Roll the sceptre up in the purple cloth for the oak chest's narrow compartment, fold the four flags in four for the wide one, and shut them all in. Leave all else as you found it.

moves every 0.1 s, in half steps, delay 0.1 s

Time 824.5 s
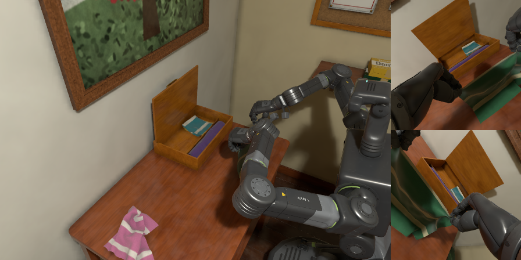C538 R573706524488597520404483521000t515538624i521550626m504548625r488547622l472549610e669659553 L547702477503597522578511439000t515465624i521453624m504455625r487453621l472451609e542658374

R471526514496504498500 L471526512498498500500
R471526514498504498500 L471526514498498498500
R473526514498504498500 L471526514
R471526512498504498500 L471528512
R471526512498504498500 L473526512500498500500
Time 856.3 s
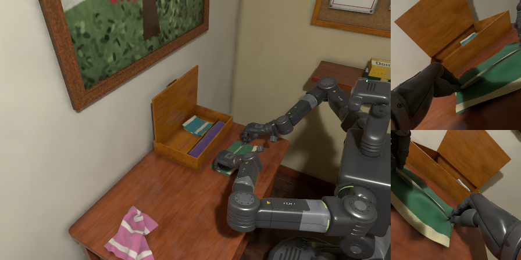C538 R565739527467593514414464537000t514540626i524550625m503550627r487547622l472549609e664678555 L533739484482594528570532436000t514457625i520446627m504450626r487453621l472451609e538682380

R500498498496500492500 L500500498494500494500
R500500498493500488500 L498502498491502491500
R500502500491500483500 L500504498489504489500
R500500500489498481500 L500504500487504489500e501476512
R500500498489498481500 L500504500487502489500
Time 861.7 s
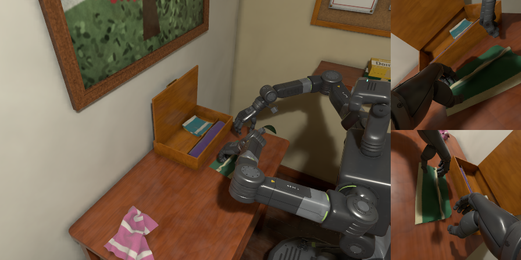C538 R565727533500600499405500468043t515518624i521576625m504576626r487577621l473579609e664669554 L544736491500600505579503438038t515480624i521427625m504426625r488426621l472424609e542671398

R502490496500468500500e486504499 L500518496
R502490496500474500500 L500514498
R502494496500482500500 L502510498
R502494498500490500500 L502504498e502496502
hold
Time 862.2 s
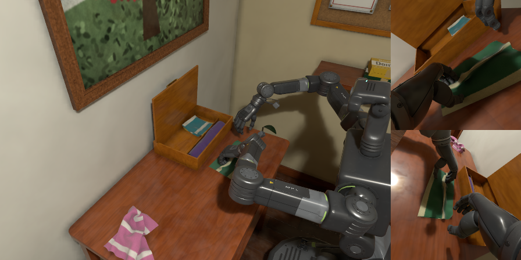C538 R566725533500600500416499446043t515518624i521576625m504576626r487577621l473579609e662670554 L544741491500600505579503438038t515480624i521427625m504426625r488426621l472424609e542674398

hold
L500498498
hold
hold
hold
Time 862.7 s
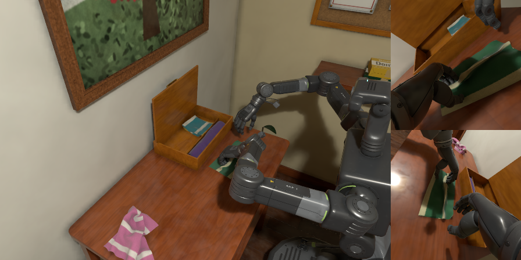C538 R566725533500600499417500444043t515518624i521576625m504576626r487577621l473579609e661670554 L545741490500600505579503438038t515480624i521427625m504426625r488426621l472424609e542673398

L500496498
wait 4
L500500498500500502500
hold
hold
hold
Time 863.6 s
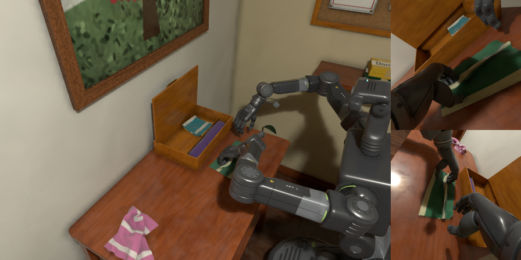C538 R566725533500600499417500444043t515518624i521576625m504576626r487577621l473579609e661670554 L544741491499600505579503438038t515480624i521427625m504426625r488426621l472424609e542673399

L500498498t500506500i500494500m500495500r500494500l500494500
L498498498t500512500i500489500m500489500r500489500l500489500
L496498500t500516500i500484500m500484500r500485500l500485499
L494498502t500516500i500485500m500485500r500485500l500486498
L496498504500500498500
L496498504
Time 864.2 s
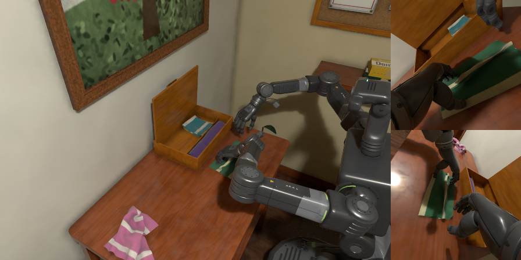C538 R566725533500600499417500444043t515518624i521576625m504576626r487577621l473579609e661670554 L543741491500600505579503438073t515497625i521409626m504409625r488409622l472407608e542673399

L496498504
L494498502
L494498502
L494498502
L496498504
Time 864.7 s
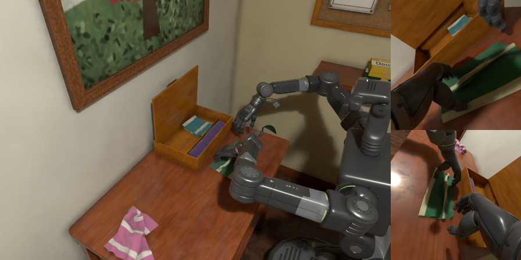C538 R566725533500600499417500444043t515518624i521576625m504576626r487577621l473579609e661670554 L542741493500600504579502438079t515500625i521407626m504407625r488406622l473406608e542674399

L494498502498500498500
L496498502
L496498500
hold
L500496498
